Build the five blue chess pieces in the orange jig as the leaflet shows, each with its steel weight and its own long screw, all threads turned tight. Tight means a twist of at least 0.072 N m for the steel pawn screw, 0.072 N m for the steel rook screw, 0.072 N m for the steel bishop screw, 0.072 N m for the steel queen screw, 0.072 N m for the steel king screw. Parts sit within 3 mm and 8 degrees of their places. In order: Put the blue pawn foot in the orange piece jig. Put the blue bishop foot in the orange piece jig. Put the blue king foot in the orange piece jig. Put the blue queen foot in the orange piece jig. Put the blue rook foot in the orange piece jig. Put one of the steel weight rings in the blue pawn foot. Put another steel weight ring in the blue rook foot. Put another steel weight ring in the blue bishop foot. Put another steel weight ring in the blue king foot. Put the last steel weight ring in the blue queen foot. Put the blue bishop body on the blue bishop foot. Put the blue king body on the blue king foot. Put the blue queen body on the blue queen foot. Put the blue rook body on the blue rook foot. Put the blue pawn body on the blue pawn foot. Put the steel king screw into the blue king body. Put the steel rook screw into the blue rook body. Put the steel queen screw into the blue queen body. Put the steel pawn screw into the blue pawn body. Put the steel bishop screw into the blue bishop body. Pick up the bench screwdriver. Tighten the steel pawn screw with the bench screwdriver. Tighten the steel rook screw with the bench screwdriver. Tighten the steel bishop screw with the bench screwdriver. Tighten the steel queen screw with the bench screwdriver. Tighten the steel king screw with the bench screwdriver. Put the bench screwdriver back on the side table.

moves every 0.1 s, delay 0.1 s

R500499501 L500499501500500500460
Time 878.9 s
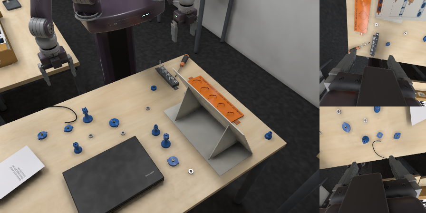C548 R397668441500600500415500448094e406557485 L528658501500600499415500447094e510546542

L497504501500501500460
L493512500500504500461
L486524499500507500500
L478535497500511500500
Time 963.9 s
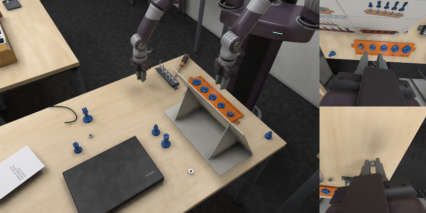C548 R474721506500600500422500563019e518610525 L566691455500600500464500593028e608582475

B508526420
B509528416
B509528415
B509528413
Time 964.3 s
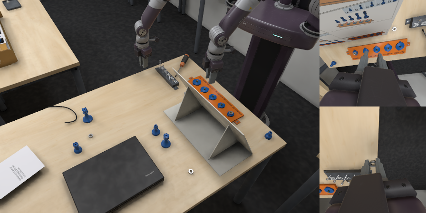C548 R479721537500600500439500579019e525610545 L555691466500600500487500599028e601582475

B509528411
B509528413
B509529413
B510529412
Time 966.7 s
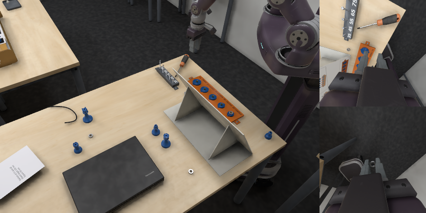C548 R560720627500600500530500595019e590610593 L545691524500600500574500567028e579582491

hold
hold
R502499489500499500500 L498495490500500500508
R504499478 L495490480
R506498461500497500500 L491484466500501500500
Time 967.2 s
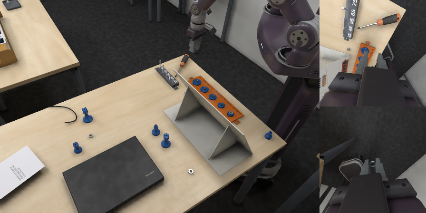C548 R560721625500600500530500596019e589607592 L544690522500600500574500567036e578579489

R507497450500496500500 L488479455
R507498443500496500500 L487476450500501500500
R508499442499496500500 L487476449500501500500
R508499442499495500500 L486476449
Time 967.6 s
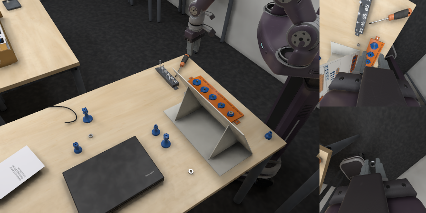C548 R562720604500600501525499597019e584599583 L539682503500600501575499566036e576570476

R508499443499495500500 L486476449499501500500
R508499443499496500500 L486476449
R508499443499496499500 L487476449499501500500
R508499442500496499500 L486476448499501500500
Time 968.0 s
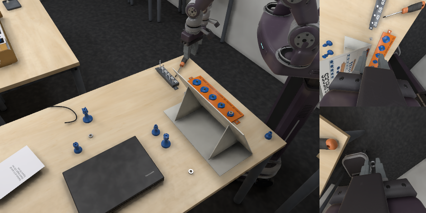C548 R564720581500600500519500598019e578595570 L532672483500600501576499565036e577562463

R508499442500495500500e490497458 L486476448499501500500e500492483
R508499442500495500500e499499453 L485476448499501500500e500494485
R508499442500496500500e507500449 L485476448e500491473
R508499443500496499500e510501449 L485480448500501500500e497494473
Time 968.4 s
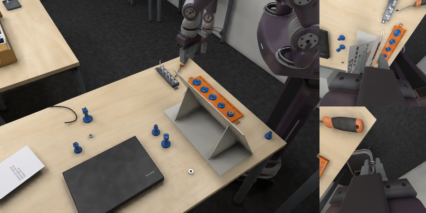C548 R567720557499600500512500599019e576594551 L526662462500600501577500564036e577557451

R508499443500496499500e511501449 L484486447e493499474
R506499444500495500500e513501449 L482495446499501500500e490507474
R505499444500495500500 L481502446499501500500e487513475
R505499443500496500500e518502452 L483510447499501500500e491509485
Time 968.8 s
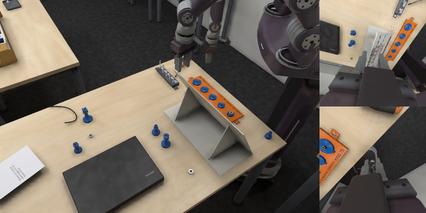C548 R570720533499600500506500600019e578594530 L519658439500600501578499563036e574559440

R505499442500496499500 L487518449499501500500
R505498443500495500500e523503456 L494526452e488513486
R504498443500495500500 L500533455499501500500
R505498443500496500500 L506537459
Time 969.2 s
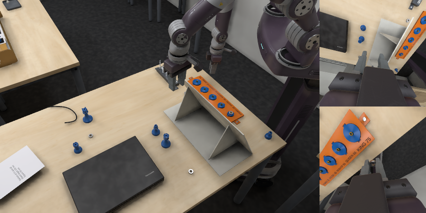C548 R573720509500600500499500600019e586594511 L514667419500600501578499562036e567566429

R507499443500496500500 L510540462500501501500
R507499443499496500500 L512541463
R508500443499496500500 L512540463499501501500
R508500443499496500500 L512541463
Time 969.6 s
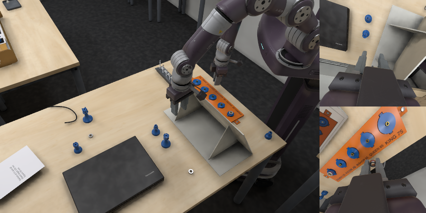C548 R575720486500600501494499600019e593596495 L518684402500600501579499561036e564577418

R507499444499495500500 L511542463
R506499451499496500500 L511542463499501500500
R505500461499497500500 L511541463
R503503475 L512541463
